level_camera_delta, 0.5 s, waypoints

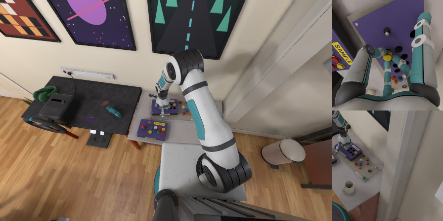R -22 900 529, 0 100 0, 96 0 29, 21, tips 0 -18 146, 95 -30 143, 11 16 146, -11 15 146, -89 -29 145. Camera 970, 0 87 48, 100 0 0

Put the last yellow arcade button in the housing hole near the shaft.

R500508498500500500486t500500500i501499500m500499499r500500500l500501499
